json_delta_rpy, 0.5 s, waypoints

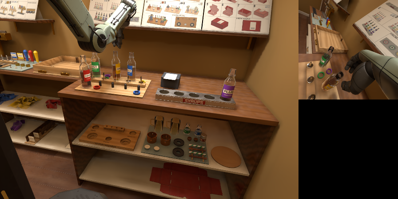R 623 320 252, 1 3 -100, 26 96 3, 39, tips 20 27 148, 31 85 150, 8 85 150, -13 48 80. Base. Camera -76 -617 439, 66 60 -45, 69 -72 4

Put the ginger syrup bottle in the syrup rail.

{"arm": {"position": {"x": -5.0, "y": 14.6, "z": -6.5}, "rotation": {"roll": 0.5, "pitch": 0.1, "yaw": 2.4}, "thumb": {"thumb_x": 0.1, "thumb_y": 0.3, "thumb_z": 0.0}, "index": {"index_x": 0.0, "index_y": -0.5, "index_z": 0.0}, "middle": {"middle_x": 0.0, "middle_y": -0.5, "middle_z": 0.0}, "ring": {"ring_x": 0.0, "ring_y": 0.0, "ring_z": 0.1}}, "base": {"forward": 0.2, "left": 0.0, "turn_left": 0.0}}
